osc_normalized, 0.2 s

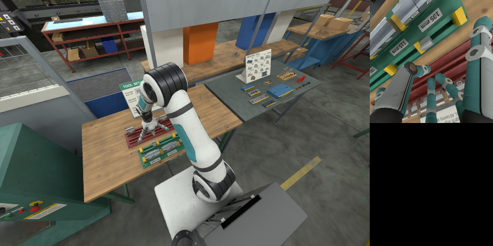R 564 113 118, 1 0 -100, 100 -1 1, 17, tips 0 -16 146, 108 -35 134, 10 13 146, -10 13 146, -107 -35 134. Camera 7 151 877, 54 -30 -79, -49 -87 0

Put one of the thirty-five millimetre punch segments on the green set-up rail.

[0.260, -0.116, 0.000, -0.003, 0.009, 0.000, 0.78, 0.000, -0.007, 0.000, 0.006, 0.000, -0.005, 0.000, 0.000, 0.000, 0.000, 0.000, 0.000, -0.012, -0.004, -0.012]
